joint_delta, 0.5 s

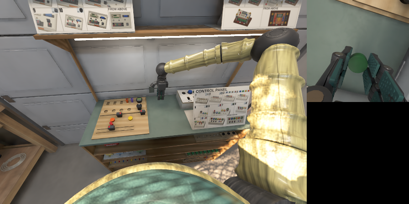R joints 119 37 48 103 -70 -64 -33, 746 -181 974, 0 1 -100, 100 -7 -1, 33. Torso joints 667. Base. Head -10 44. Camera 131 -15 1520, 71 -12 -69, -17 -98 0

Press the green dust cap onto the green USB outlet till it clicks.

R513590473459492466381490 B500500500
